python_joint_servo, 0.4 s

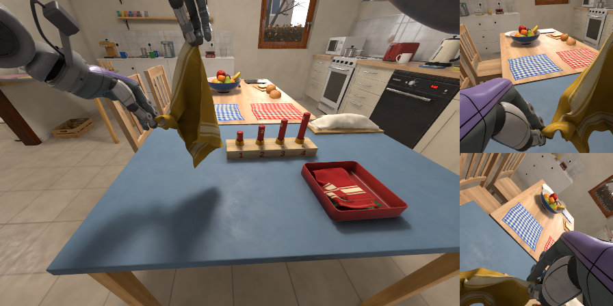R joints 168 -4 -83 53 -101 105 -134, 584 45 345, 0 -24 -97, 100 1 0, 0, tips 16 43 122, 22 55 125, 4 52 123, -13 51 122. L joints 135 60 -70 107 88 -68 61, 584 154 191, 0 -51 -86, -100 -1 0, 0, tips 14 -41 125, 23 -51 126, 5 -47 125, -12 -47 122. Torso joints 203. Base. Camera 234 -4 338, 82 -4 -57, -5 -100 0
right.servo_j([2.924, -0.063, -1.441, 0.920, -1.761, 1.832, -2.341])
right.gripper.move(0.000)
right.move_thumb(0.016, 0.043, 0.122)
right.move_index(0.022, 0.055, 0.125)
right.move_middle(0.004, 0.052, 0.123)
right.move_ring(-0.013, 0.051, 0.122)
left.servo_j([2.359, 1.047, -1.225, 1.872, 1.536, -1.183, 1.061])
left.gripper.move(0.000)
left.move_thumb(0.014, -0.041, 0.125)
left.move_index(0.023, -0.051, 0.126)
left.move_middle(0.005, -0.047, 0.125)
left.move_ring(-0.012, -0.047, 0.122)
torso.move(0.203)
base.move(0.000, 0.000, 0.000)

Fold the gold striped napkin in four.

right.servo_j([2.924, -0.062, -1.440, 0.921, -1.761, 1.831, -2.340])
right.move_thumb(0.017, 0.058, 0.115)
right.move_index(0.020, 0.043, 0.120)
right.move_middle(0.004, 0.050, 0.122)
right.move_ring(-0.013, 0.050, 0.122)
left.servo_j([2.360, 1.046, -1.225, 1.872, 1.536, -1.184, 1.060])
left.move_thumb(0.017, -0.060, 0.118)
left.move_index(0.020, -0.039, 0.121)
left.move_middle(0.005, -0.042, 0.123)
left.move_ring(-0.012, -0.048, 0.122)
